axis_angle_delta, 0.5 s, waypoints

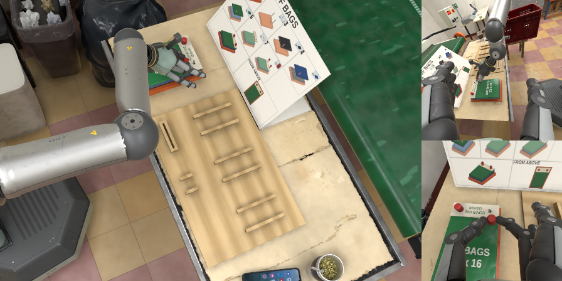R 713 -73 886, 74 -6 -67, -4 -100 4, 12, tips 0 -16 145, 23 77 145, 0 14 146, -23 78 145. L 567 140 1128, 2 -91 -41, -93 14 -35, 126, tips 0 76 145, 23 -74 147, 0 -74 147, -23 -74 147. Base. Camera 281 -616 2013, 29 24 -93, 82 -55 12

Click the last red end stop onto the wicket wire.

right position: 1.4 0.4 -1.0; rotation: 0.70 -0.35 0.63 0.4; gripper: 0.1; thumb: 0.0 0.9 -0.3; index: 0.0 0.0 0.0; middle: 0.0 -1.5 -0.6; ring: 0.0 0.0 0.0
left position: 0.0 -0.1 0.0; rotation: 0.59 -0.80 -0.10 0.1
base: 0.0 0.0 0.0
